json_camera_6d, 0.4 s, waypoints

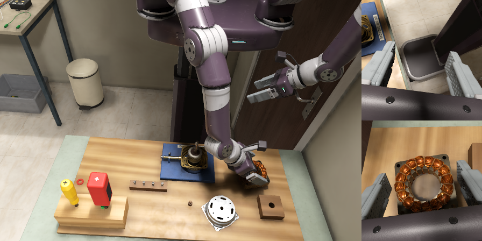R 253 161 856, 66 41 64, 18 73 -66, 94. L 247 -96 836, -67 21 71, 46 -63 62, 72. Base. Camera 800, 7 -67 -73
{"right": {"position": [0.253, 0.161, 0.856], "rotation": [0.732, -0.547, -0.405, 0.184, 0.732, -0.656], "gripper": 0.094}, "left": {"position": [0.247, -0.096, 0.836], "rotation": [-0.585, -0.744, -0.324, 0.462, -0.633, 0.621], "gripper": 0.072}, "base": [0.000, 0.000, 0.000]}

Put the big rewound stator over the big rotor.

{"right": {"position": [0.253, 0.182, 0.879], "rotation": [0.736, -0.547, -0.398, 0.185, 0.729, -0.659], "gripper": 0.094}, "left": {"position": [0.247, -0.095, 0.836], "rotation": [-0.584, -0.744, -0.324, 0.462, -0.633, 0.621], "gripper": 0.072}, "base": [0.000, 0.000, 0.000]}
